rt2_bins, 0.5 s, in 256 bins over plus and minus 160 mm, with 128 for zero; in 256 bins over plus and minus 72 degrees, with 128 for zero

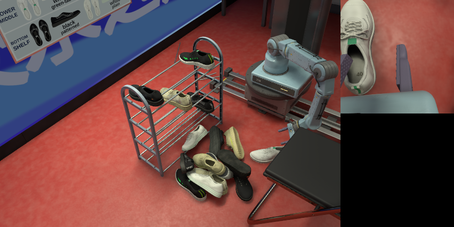R 371 227 145, 38 -74 -55, -71 -62 34, 72. Base. Camera 1731 731 1593, -50 -54 -67, -66 74 -10

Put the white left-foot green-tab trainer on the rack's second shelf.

0 129 169 107 114 81 139 0 128 128 128
